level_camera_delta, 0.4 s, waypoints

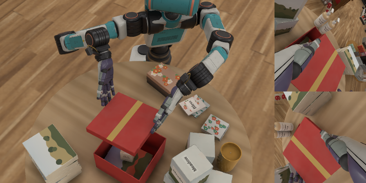R -59 965 717, 71 18 -68, -43 88 -21, 26, tips 55 104 74, 27 141 92, 5 149 97, -17 141 93, -40 120 81. L 45 963 657, -96 23 16, -1 -60 80, 26, tips 56 -104 75, 27 -141 91, 4 -149 98, -18 -142 93, -40 -120 82. Camera 1204, 1 80 60, 100 -1 0

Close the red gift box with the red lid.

R503518503491498495485t500500499i500500500m499492509r500490510l500500500 L488516510496502502499t500500500i500500500m500502503r500508508l500506507
